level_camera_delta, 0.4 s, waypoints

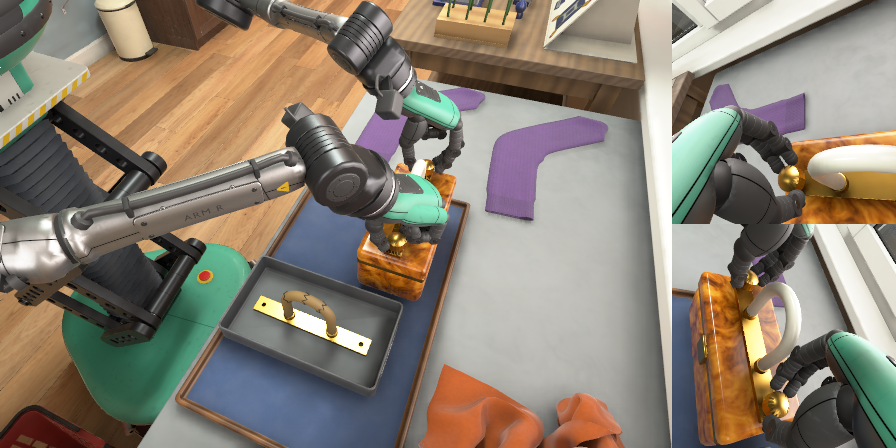R 69 422 319, 0 100 0, 87 0 49, 24, tips 15 27 124, 24 65 125, 6 66 125, -10 40 66, -21 39 59. L 128 422 461, 1 100 -1, -100 1 -10, 23, tips 15 -28 124, 24 -66 125, 6 -66 125, -10 -40 66, -22 -39 59. Camera 1270, -2 78 63, 100 3 0

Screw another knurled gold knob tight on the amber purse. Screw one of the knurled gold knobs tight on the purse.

R500500500501503500480t501515496i499493498m500493497r500500497l500500497 L500500500501503500481t501486496i499506498m500505498r500500497l500500498
